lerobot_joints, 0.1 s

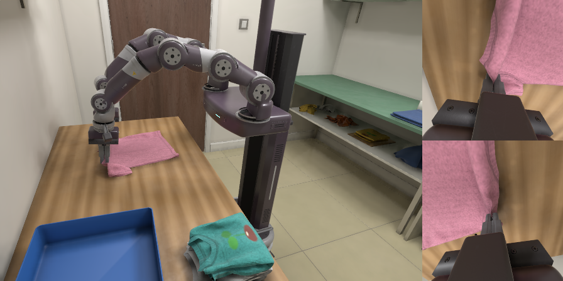R joints -8 60 4 70 1 44 -77, 581 -109 823, 4 2 -100, 100 -8 4, 3. L joints -11 61 5 65 -1 42 -83, 600 85 824, 11 -1 -99, -99 8 -11, 6. Torso joints 668. Base. Camera 552 955 1326, -35 -82 -45, -93 36 5
{"right_j1.pos": -8.5, "right_j2.pos": 59.9, "right_j3.pos": 3.8, "right_j4.pos": 69.8, "right_j5.pos": 0.7, "right_j6.pos": 43.9, "right_j7.pos": -77.3, "right_grip.pos": 3, "left_j1.pos": -11.2, "left_j2.pos": 60.7, "left_j3.pos": 5.5, "left_j4.pos": 65.2, "left_j5.pos": -1.0, "left_j6.pos": 42.4, "left_j7.pos": -82.8, "left_grip.pos": 7, "t1.pos": 667.6, "forward.pos": 0.0, "left.pos": 0.0, "turn_left.pos": 0.0}

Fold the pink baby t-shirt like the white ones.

{"right_j1.pos": -8.3, "right_j2.pos": 62.0, "right_j3.pos": 4.1, "right_j4.pos": 68.4, "right_j5.pos": 0.8, "right_j6.pos": 43.0, "right_j7.pos": -76.8, "right_grip.pos": 3, "left_j1.pos": -11.3, "left_j2.pos": 63.1, "left_j3.pos": 5.3, "left_j4.pos": 63.1, "left_j5.pos": -0.8, "left_j6.pos": 42.0, "left_j7.pos": -83.6, "left_grip.pos": 5, "t1.pos": 667.7, "forward.pos": 0.0, "left.pos": 0.0, "turn_left.pos": 0.0}
